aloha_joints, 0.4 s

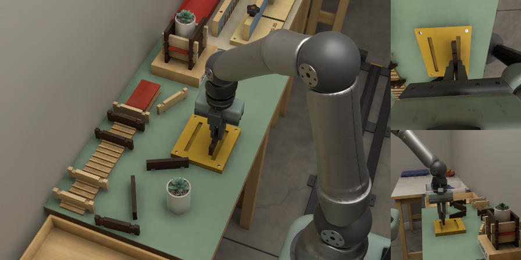R joints 9 12 -22 125 7 44 52, 379 -190 65, 0 0 -100, -100 -5 0, 8. Torso joints 457. Camera 113 688 1135, 23 -61 -76, -93 -37 2
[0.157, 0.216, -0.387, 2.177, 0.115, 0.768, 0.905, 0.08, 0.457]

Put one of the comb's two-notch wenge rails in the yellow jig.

[0.169, 0.224, -0.397, 2.199, 0.126, 0.740, 0.913, 0.00, 0.457]
